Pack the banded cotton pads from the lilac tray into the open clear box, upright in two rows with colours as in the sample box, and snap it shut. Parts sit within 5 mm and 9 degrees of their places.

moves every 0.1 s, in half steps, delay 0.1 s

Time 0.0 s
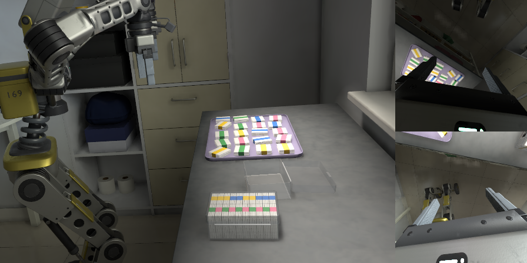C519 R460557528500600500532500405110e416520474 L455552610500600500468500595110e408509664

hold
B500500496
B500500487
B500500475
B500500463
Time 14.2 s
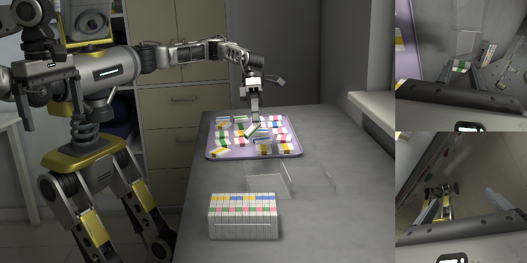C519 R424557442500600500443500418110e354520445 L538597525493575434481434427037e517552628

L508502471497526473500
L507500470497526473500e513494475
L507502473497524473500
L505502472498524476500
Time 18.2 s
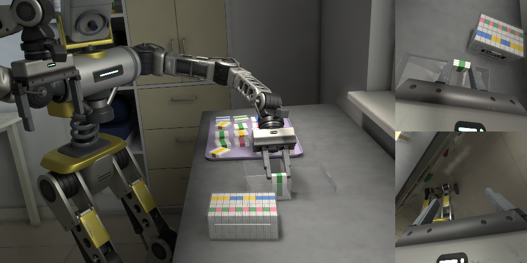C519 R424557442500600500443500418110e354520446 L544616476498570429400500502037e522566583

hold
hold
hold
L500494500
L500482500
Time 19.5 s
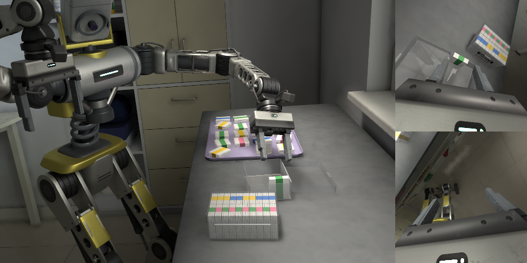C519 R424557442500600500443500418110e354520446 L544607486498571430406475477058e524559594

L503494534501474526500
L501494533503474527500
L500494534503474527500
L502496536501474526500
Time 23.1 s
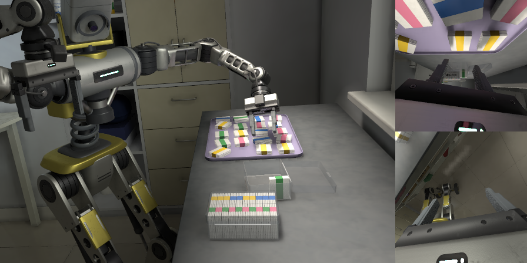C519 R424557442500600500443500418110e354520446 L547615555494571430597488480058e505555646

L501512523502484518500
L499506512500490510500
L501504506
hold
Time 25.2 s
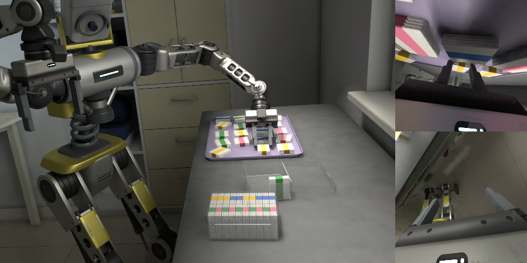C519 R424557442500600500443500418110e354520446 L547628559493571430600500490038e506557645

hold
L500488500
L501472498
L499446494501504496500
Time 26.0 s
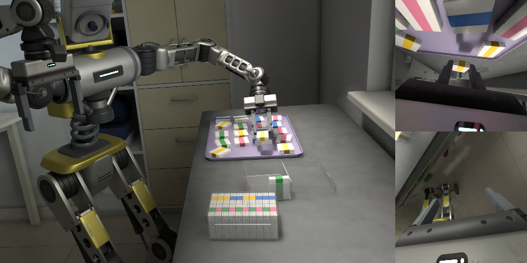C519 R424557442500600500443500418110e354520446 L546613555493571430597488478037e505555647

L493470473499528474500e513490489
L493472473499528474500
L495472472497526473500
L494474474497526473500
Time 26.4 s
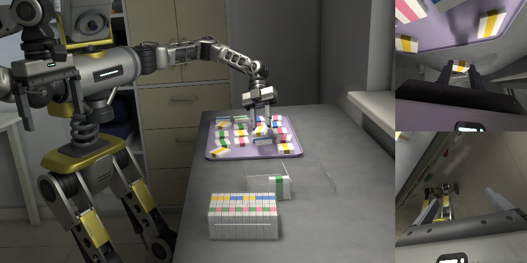C519 R424557442500600500443500418110e354520446 L545607549493572431586469459037e506553645

L493476473497526473500
L493478473500526473500
L494480474500526473500
L494482474499528474500
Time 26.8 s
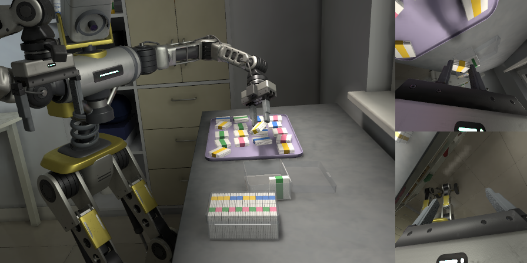C519 R424557442500600500443500418110e354520446 L543602543494573431568452444037e509552642

L494484474499528474500
L494486471497526473500
L493488473497526473500
L494490474499526474500
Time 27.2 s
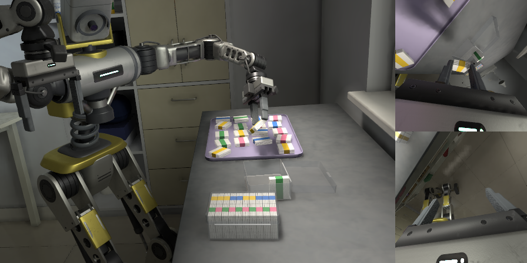C519 R424557442500600500443500418110e354520446 L542598537495573431544440433037e511552639

L494492474499526474500
L493494473499526474500
L493496473499526474500
L493496473497526473500
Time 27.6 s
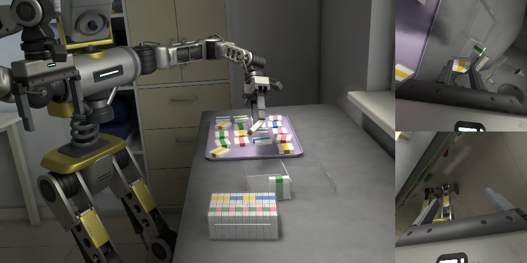C519 R424557442500600500443500418110e354520446 L540597532495573432520434428037e513552636

L494498474497526473500
L494500474499526474500
L494500474499526474500
L494500474499526474500
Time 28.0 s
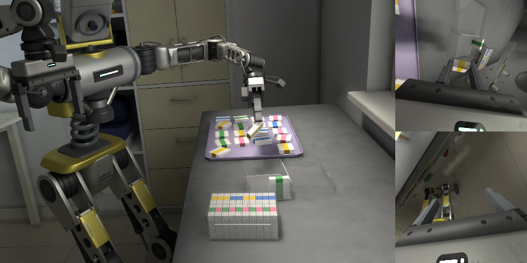C519 R424557442500600500443500418110e354520446 L539597525496573431488432428037e516552631

L493502473499526474500e511494481
L493502473499526474500
L494500474498526472500
L493502475497526473500
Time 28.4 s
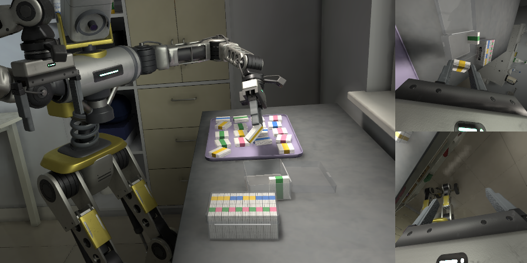C519 R424557442500600500443500418110e354520446 L537597519497573431460436434037e518552626

L491502474499528474500
L494502474499526474500
L495502472499526474500
L494504474499526474500
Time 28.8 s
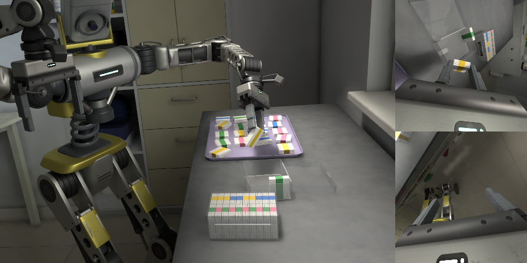C519 R424557442500600500443500418110e354520446 L536597514497572431436446445037e520552621

L494504474497526473500
L493504473497526473500
L493504473500526473500
L493502473500526473500
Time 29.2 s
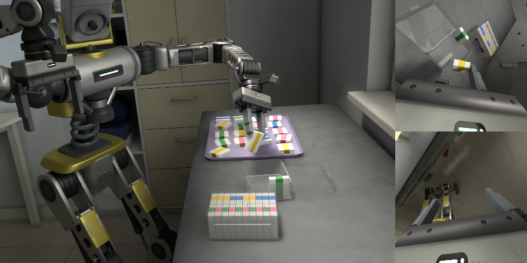C519 R424557442500600500443500418110e354520446 L534598508498572431417461461037e522553616

L494502474499526474500
L494504474499526474500
L494506474497528473500
L494506474497528473500
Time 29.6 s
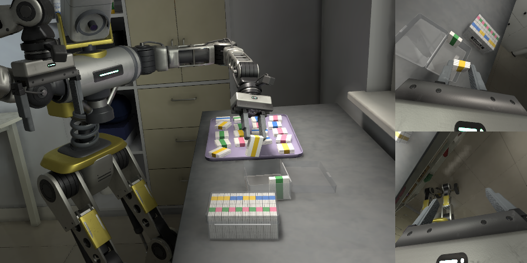C519 R424557442500600500443500418110e354520446 L533599502499572430404479480037e523554611

L493504475499526474500
L493504475499524477500
L494504478498520479500
L498504486498512486500
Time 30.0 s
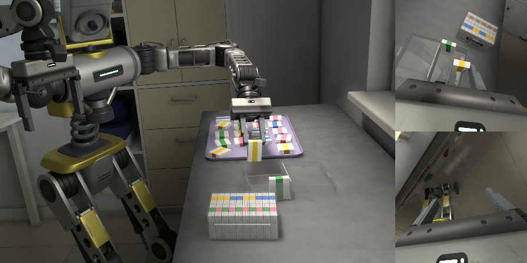C519 R424557442500600500443500418110e354520446 L532600496499571430400497499037e524555606

L497502493500506493500
hold
hold
hold
L501502488e501494491
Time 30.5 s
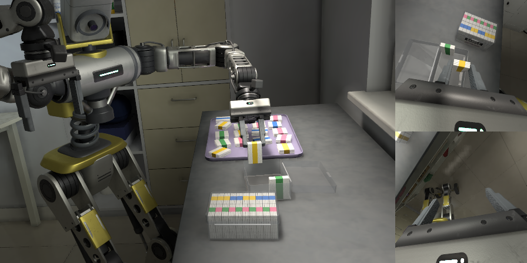C519 R424557442500600500443500418110e354520446 L531601495499571430400500501037e524555605

L499508474500502500500
L496514458
L499520447499502502500
L500526446
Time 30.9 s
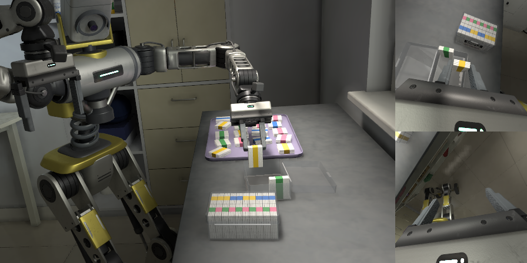C519 R424557442500600500443500418110e354520446 L531603488498571430400500502037e524556597

L498532452498502499500
L498536462
L498538472
L498528482
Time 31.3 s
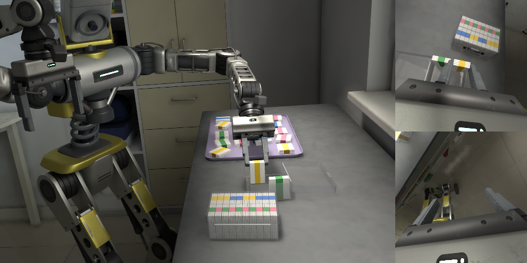C519 R424557442500600500443500418110e354520446 L531610479497571429400500504037e523561588

L500514490
L501506496
hold
L500500500
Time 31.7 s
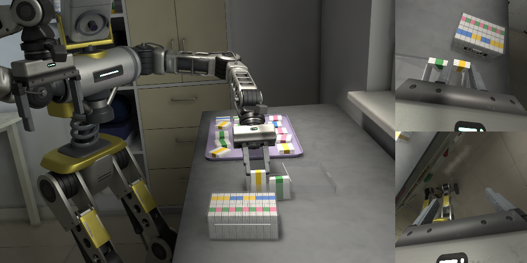C519 R424557442500600500443500418110e354520446 L531613477497570429400500504037e523562586

hold
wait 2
L500500500500500500521
hold
hold
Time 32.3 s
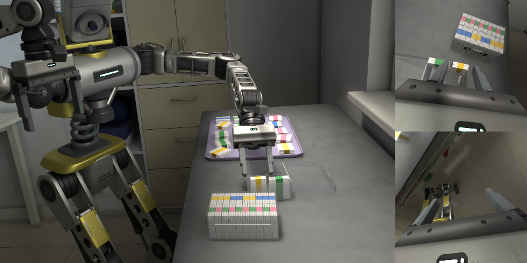C519 R424557442500600500443500418110e354520446 L531613477497570429400500504058e523562586

hold
L500494500
L500482500
L503468512504500501500
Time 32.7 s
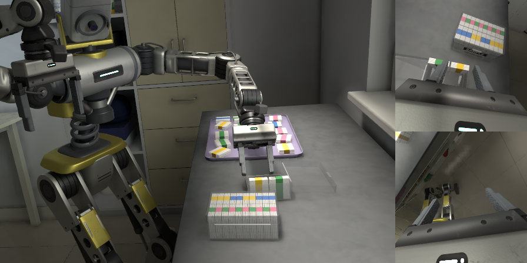C519 R424557442500600500443500418110e354520446 L531611477497570429400500504058e523561586

L512462535514500501500
L521468560523500499500
L526482577531500498500
L529494587537500497500
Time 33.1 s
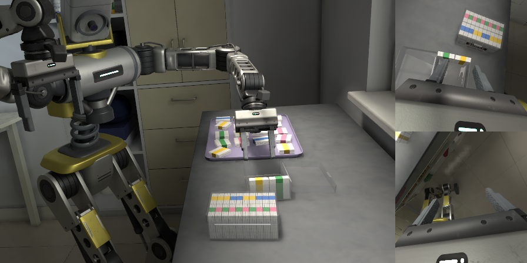C519 R424557442500600500443500418110e354520446 L534605486498579438400500503058e524556590

L529498590538502498500e500462524
L531498591537502500500
L532498592537500500500
L531498591538500498500
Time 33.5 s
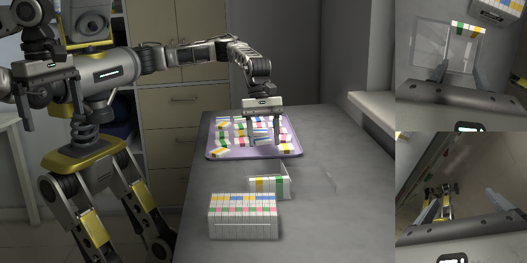C519 R424557442500600500443500418110e354520446 L541604509499594466400500504058e524547597

L529498590538500498500
L527500589538500498500
L529500587536502498500
L528502584534502497500
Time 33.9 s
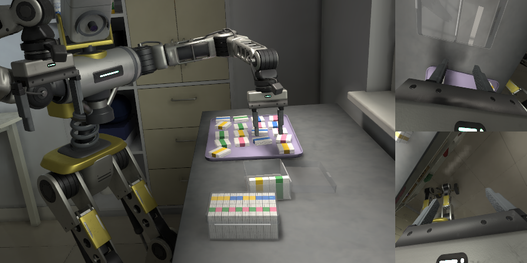C519 R424557442500600500443500418110e354520446 L548604528500600493400500505058e524543600

L527502579533500499500
L526506580536500498500
L529510587536500498500e500488500
L530514588536502498500
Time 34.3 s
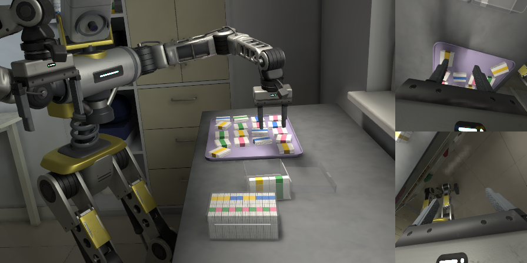C519 R424557442500600500443500418110e354520446 L554605547501598519400500505058e523541601

L531516591537502497500
L529522590538500498500
L529524590538500498500
L529528590538502498500
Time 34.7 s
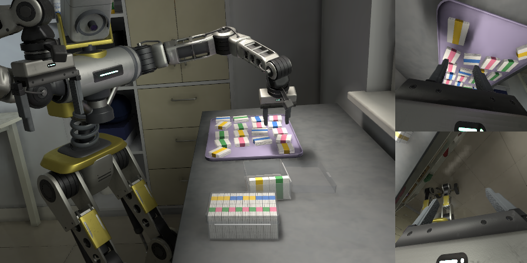C519 R424557442500600500443500418110e354520446 L560610567503589546400500506058e524543602

L529530590537500497500
L528528581534500497500
L523524571528502498500
L517518549520502500500
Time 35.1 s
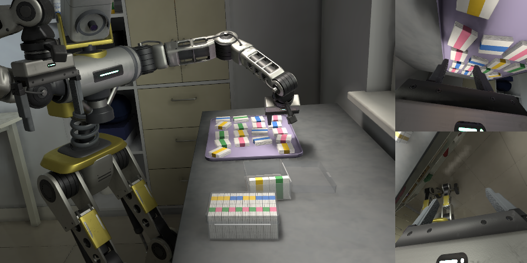C519 R424557442500600500443500418110e354520446 L566616585504574567400500507058e524547601

L509510526510500500500
L503504510504500498500
hold
L500500500500500500500
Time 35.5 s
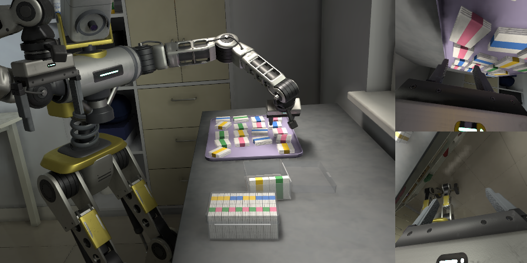C519 R424557442500600500443500418110e354520446 L567617588505571570400500507058e524548601

hold
hold
L500508500
L500516500
L500528500
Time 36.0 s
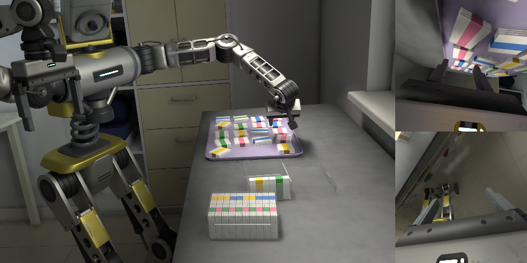C519 R424557442500600500443500418110e354520446 L567619588504571570400500507058e524549601

L500536500
L500538500
L500534500500500500494
L498522499
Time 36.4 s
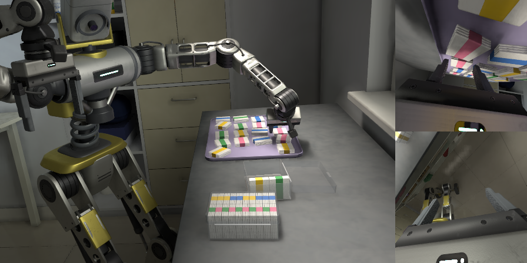C519 R424557442500600500443500418110e354520446 L567627588504571570400500506052e524553598

L500510500
L500504500
hold
L501500498500500500484
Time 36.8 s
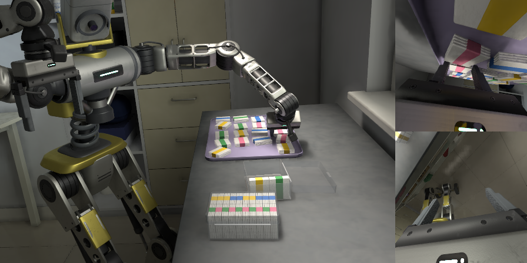C519 R424557442500600500443500418110e354520446 L567628588504571570400500507052e524554598

hold
L500500500
hold
hold
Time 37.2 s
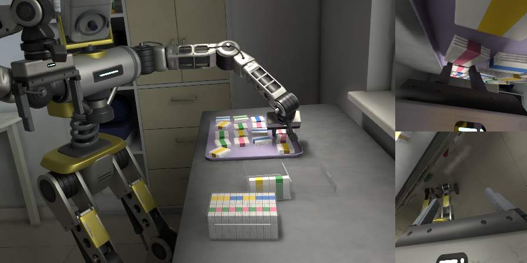C519 R424557442500600500443500418110e354520446 L567628588504571570400500507038e524554598

hold
L500488500
L498472499
L497446490496500499500
L496428478490500500500
